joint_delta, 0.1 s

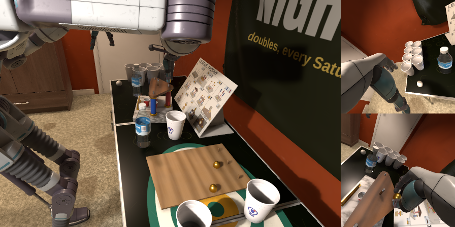R joints 114 22 -109 103 74 -34 18, 636 165 206, 1 2 -100, 33 94 2, 18, tips 21 38 153, 34 76 155, 8 77 155. L joints -15 31 62 143 48 -90 22, 314 581 284, 2 2 -100, -87 -50 -3, 119, tips 21 14 152, 30 -130 154, 6 -130 154. Torso joints 475. Base. Camera 333 -846 624, 26 81 -52, 96 -28 5

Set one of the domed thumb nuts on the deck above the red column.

R493499499497492503502485t500512497i499496499m500492497
